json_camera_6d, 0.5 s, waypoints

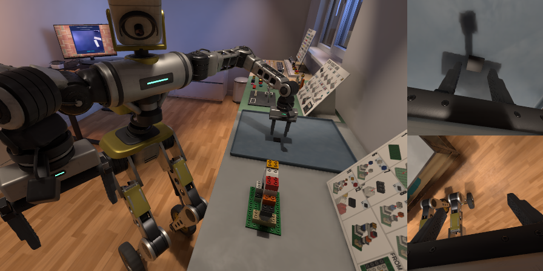R -214 135 345, -1 86 51, -70 36 -61, 110. L 347 -12 945, -1 86 52, -96 -14 22, 48. Base. Camera 520, 1 -86 -51
{"right": {"position": [-0.214, 0.135, 0.345], "rotation": [0.710, 0.367, -0.601, -0.704, 0.361, -0.612], "gripper": 0.110}, "left": {"position": [0.347, -0.012, 0.945], "rotation": [-0.263, 0.495, -0.828, -0.965, -0.143, 0.221], "gripper": 0.048}, "base": [0.000, 0.000, 0.000]}

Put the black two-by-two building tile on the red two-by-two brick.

{"right": {"position": [-0.214, 0.135, 0.345], "rotation": [0.710, 0.367, -0.601, -0.704, 0.361, -0.612], "gripper": 0.110}, "left": {"position": [0.347, 0.012, 0.959], "rotation": [-0.263, 0.496, -0.827, -0.965, -0.143, 0.221], "gripper": 0.048}, "base": [0.000, 0.000, 0.000]}
